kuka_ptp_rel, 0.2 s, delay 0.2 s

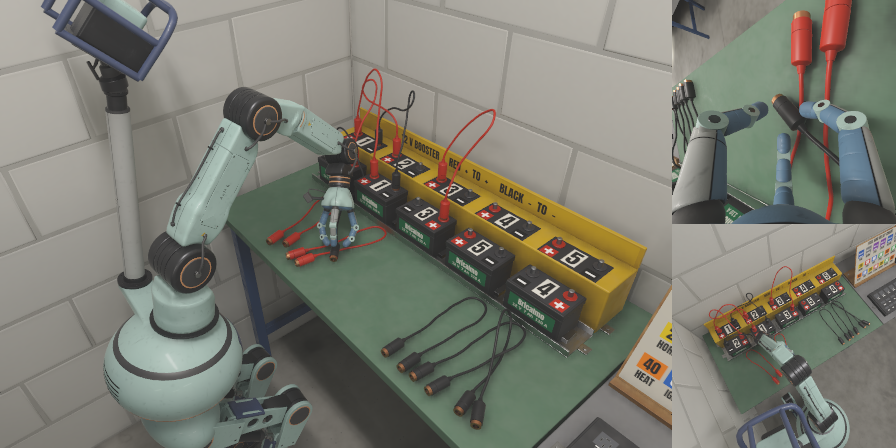R joints -7 24 99 -24 80 -25, 368 -48 42, -47 -44 -77, 56 53 -64, 42, tips 0 -29 147, 25 14 146, -26 15 146. Torso joints 126. Base. Camera -265 -962 949, 46 65 -61, 79 -61 -5

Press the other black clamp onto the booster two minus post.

PTP_REL {A1 0.13, A2 0.74, A3 0.42, A4 -0.15, A5 -1.10, A6 0.39}
GRIP(29.4)
SET_thumb({thumb_x 0.0, thumb_y 8.4, thumb_z 0.6})
SET_index({index_x -7.8, index_y -4.6, index_z -0.1})
SET_middle({middle_x 7.2, middle_y -3.7, middle_z -0.1})
